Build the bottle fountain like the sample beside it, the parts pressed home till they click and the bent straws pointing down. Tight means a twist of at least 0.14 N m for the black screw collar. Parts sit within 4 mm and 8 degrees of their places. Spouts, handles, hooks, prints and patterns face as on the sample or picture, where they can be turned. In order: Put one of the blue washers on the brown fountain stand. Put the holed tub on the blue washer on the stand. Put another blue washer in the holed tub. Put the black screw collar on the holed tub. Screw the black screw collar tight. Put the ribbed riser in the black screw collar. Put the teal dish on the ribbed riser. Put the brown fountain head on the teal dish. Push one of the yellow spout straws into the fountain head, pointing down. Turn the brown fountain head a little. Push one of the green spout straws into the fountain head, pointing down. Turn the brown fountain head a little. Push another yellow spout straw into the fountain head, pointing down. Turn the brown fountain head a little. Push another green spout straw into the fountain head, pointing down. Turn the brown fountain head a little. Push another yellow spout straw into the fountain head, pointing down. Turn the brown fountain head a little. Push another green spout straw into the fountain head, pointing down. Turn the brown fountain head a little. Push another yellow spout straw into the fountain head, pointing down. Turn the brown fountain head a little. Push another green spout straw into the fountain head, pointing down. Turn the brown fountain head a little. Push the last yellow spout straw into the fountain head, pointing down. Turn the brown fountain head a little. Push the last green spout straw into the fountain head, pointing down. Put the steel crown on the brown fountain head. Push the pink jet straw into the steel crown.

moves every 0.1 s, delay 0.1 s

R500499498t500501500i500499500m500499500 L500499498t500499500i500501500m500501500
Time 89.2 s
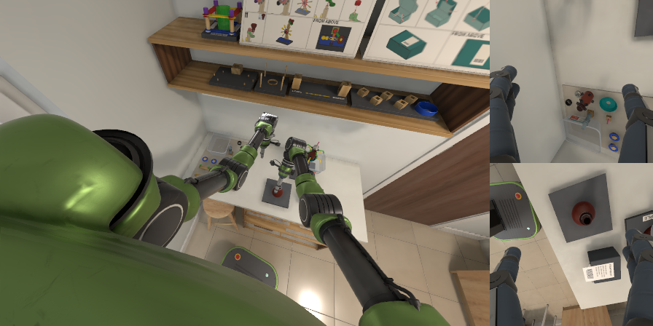C557 R548702353500600500548500588126t500425646i512574647m488574647e554622285 L532693408523588542458548423126t500575645i512426647m488426647e485630322

R502499499502501500500t500509500i500491500m500491500 L497499498500501500500t500491500i500509500m500509500
R505499502504503501500t500512500i500488500m500488500 L491500498500502501500t500488500i500512500m500512500
R513499507508507503500t500511500i500489500m500489500 L480502498499505502500t500489500i500511500m500511500
R523499511513512505500t500510499i500490499m500490499 L467505497499508503500t500489500i500511500m500511500
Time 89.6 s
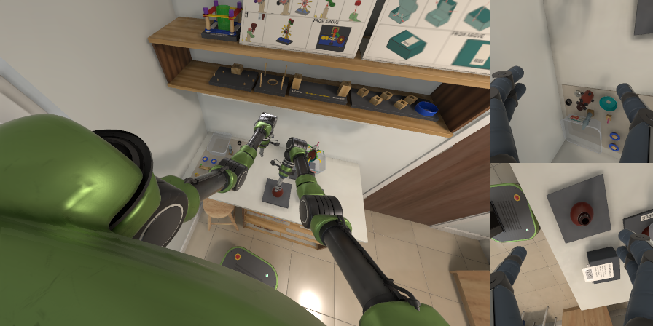C557 R549702353500600502550498587112t500435646i512564647m488564647e554623284 L530693408523588542457548423113t500566646i512436647m488436647e484631321

R534495513518517509500t500511500i500489500m500489500 L454509497498512505500t500489500i500511500m500511500
R544488511522521512500t500511500i500489500m500489500 L444512497497514506500t500489500i500511500m500511500
R552478505524522515500t500512500i500488500m500488500 L438514496496516508500t500489500i500511500m500511500
R555468497524522517500t500511500i500489500m500489500 L435515495495517508500t500489500i500511500m500511500
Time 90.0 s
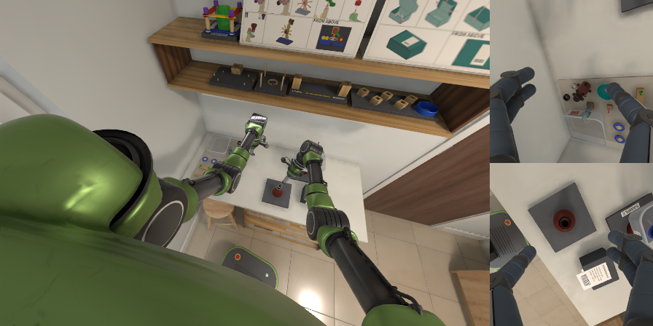C557 R560700358492597523566488574087t500447646i512551647m488551647e560631276 L515697407524590536445543429088t500553646i512448647m488448647e479634320

R555460488524520518500t500511500i500489500m500489500 L434516495495518508500t500489500i500511500m500511500
R553454481523519518500t500511500i500488500m500488500 L433516496495518508500t500489500i500511500m500511500
R550450476522517517500t500512500i500488500m500488500 L433516496495518508500t500498500i500502500m500502500
R548448472521516517500t500512500i500488500m500488500 L433516496495518509500t500489498i500509499m500509499
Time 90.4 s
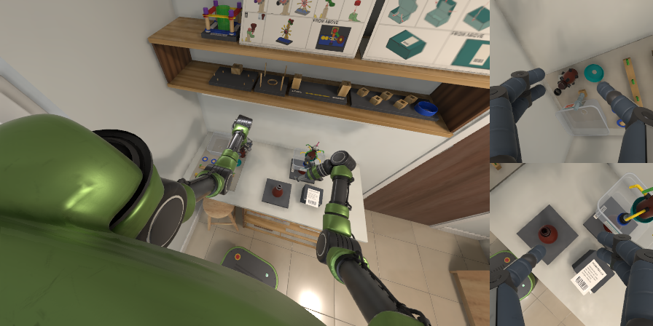C557 R577687356482585550583486553061t500460646i512538647m488538647e569641259 L494702407522594526428534439062t500540646i512461647m488461647e471637319

R545448470520515516500t500512500i500488500m500488500 L433516496495518509500t500498500i500501500m500501500
R544447468520514516500t500504499i500496499m500496499 L433515497496518508500t500489498i500509499m500509499
R542447467519514515500t500512497i500490498m500490498 L433516496496518508500t500499500i500501500m500501500
R541447465518513515500t500504499i500497499m500497499 L433515496496518508500t500501500i500501500m500501500
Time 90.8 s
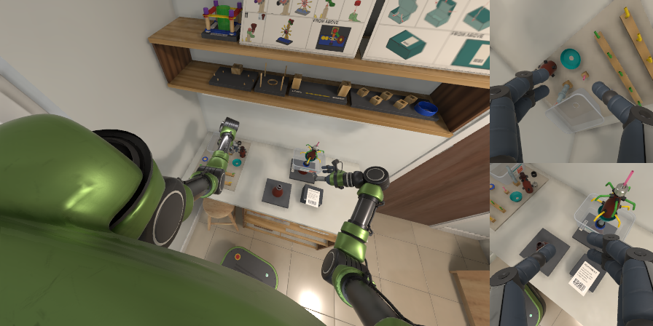C557 R592670348479568570593492536038t500472645i512527646m488527646e572647245 L472708406518597517414524454050t500533645i512466646m488466646e464638319

R539447464517512515500t500512497i500491498m500491498 L434515495496518508500
R538447464517510515500t500499501i500501501m500501501 L434515495496518508500
R536450465516509514500t500497501 L434515495496519508500
R533454468514508513500t500494502 L433515495497519508500
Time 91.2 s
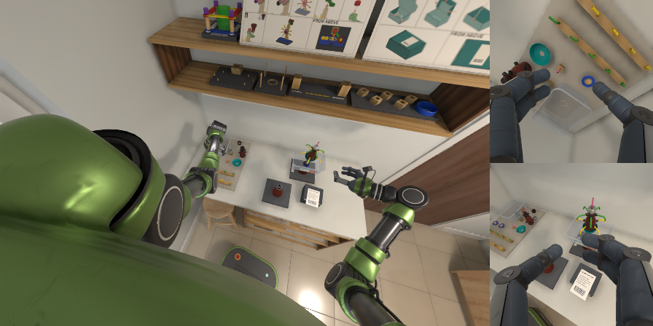C557 R605653337479549585597503522025t500479644i512522646m488522646e574650236 L450713405513599509405515472053t500536645i512466646m488466646e457639320

R527463474512506510500 L433515495497519508500
R519472481509505507500 L433515494497519508500
R512483488505503505500 L437514494497518507500
L442512494498517506500
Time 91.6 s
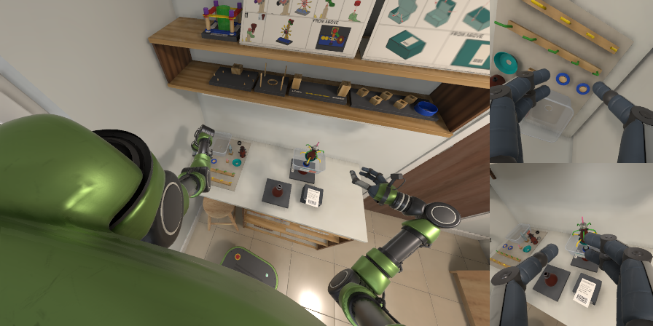C557 R613641329481536591598511516032t500475645i512524647m488524647e576650232 L428718403506600503400506493053t500536645i512466646m488466646e451638320

L453509495498514505500
R500499498501500500500 L466506496499510504500
L479503497500506503500
hold
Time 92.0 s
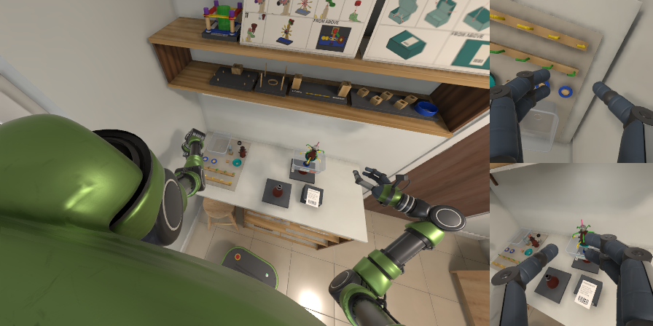C557 R614639328481534592598512516032t500475645i512524647m488524647e576650231 L414722402501600500400501508053t500536645i512466646m488466646e446638320

hold
hold
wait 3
R500499498 L500498498
hold
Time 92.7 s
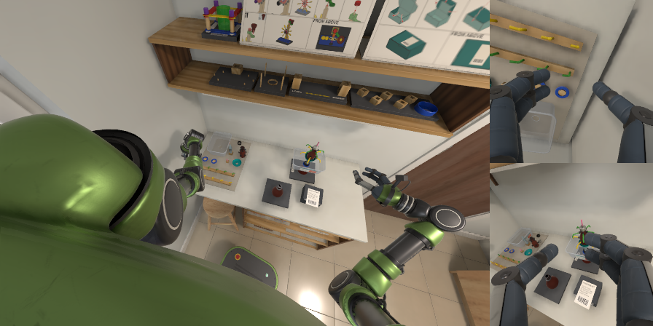C557 R614639328481534592598512516032t500475645i512524647m488524647e576650231 L412722402500600500400500509053t500536645i512466646m488466646e445638319

L500498497
R500499498
R500499498
hold
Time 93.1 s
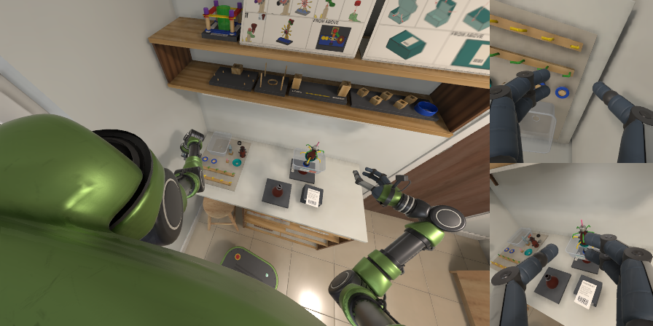C557 R614639328481534592598512516032t500475645i512524647m488524647e576650231 L412722402500600500400500509053t500536645i512466646m488466646e445638319

hold
B501500500
B508502500
B519504501
B530506502
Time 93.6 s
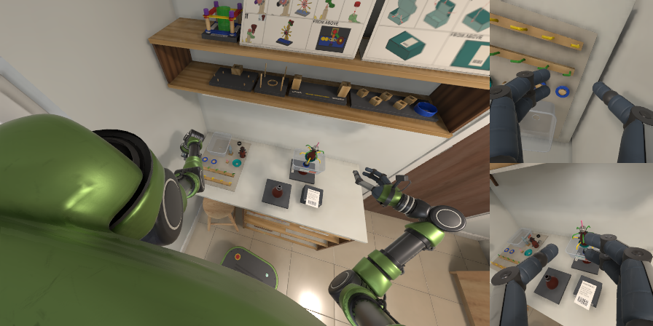C557 R614639329481534592598512516032t500475645i512524647m488524647e576650232 L412721403500600501400500509053t500536645i512466646m488466646e445639320

B539508503
B544510503
B545510502
B541509502
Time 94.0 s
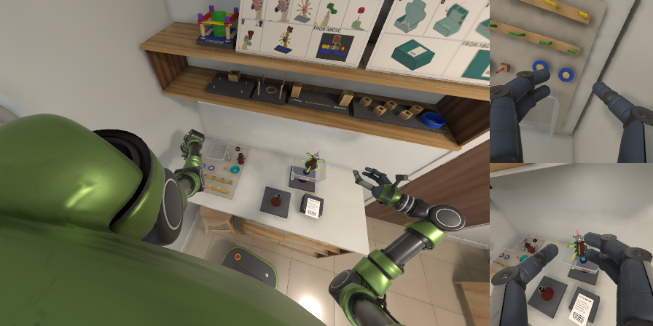C557 R614640329481534592598512516032t500475645i512524647m488524647e575650229 L412722402500600500400500509053t500536645i512466646m488466646e444638317

L499497496 B533507502
B521504501
B509502500
hold
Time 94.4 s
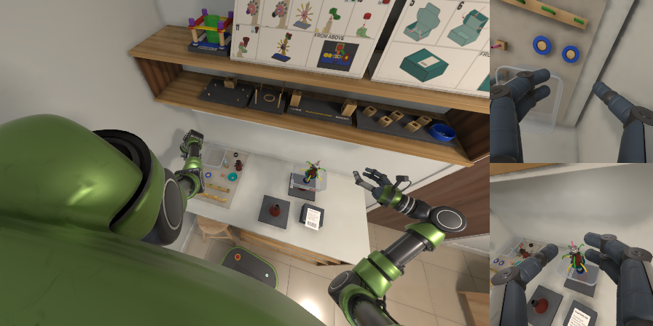C557 R614639326481535592598512516032t500475645i512524647m488524647e575650227 L411722400500600500400500509053t500536645i512466646m488466646e444639315

hold
hold
hold
hold
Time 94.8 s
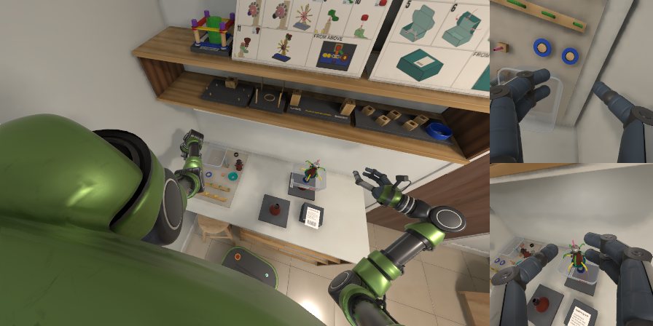C557 R614639328481534592598512516032t500475645i512524647m488524647e576650232 L412721402500600501400500509053t500536645i512466646m488466646e445639320

hold
hold
hold
hold
